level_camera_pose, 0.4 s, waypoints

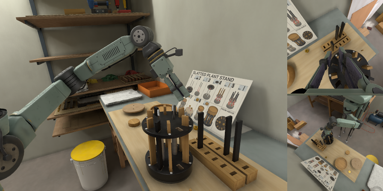R 123 186 559, 51 84 -17, -25 -4 -97, 21. Base. Camera 1272, -3 31 95, 100 9 0
R531546390551584483475496403021 B500500500

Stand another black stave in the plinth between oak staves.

R543553388555582513523500403021
